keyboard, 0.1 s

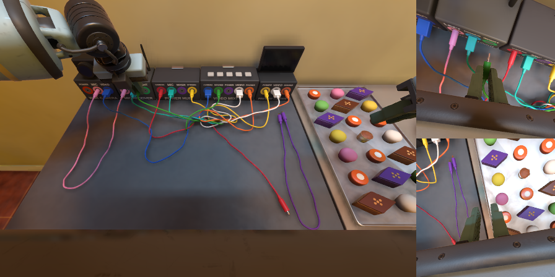R 347 245 221, -1 94 35, 100 1 0, 19. L -212 331 409, -2 94 35, 100 -1 9, 11. Base. Head 0 55. Camera 430, 0 82 57, 100 0 0

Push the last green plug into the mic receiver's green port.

L> a1 f10 w4 e1 x11
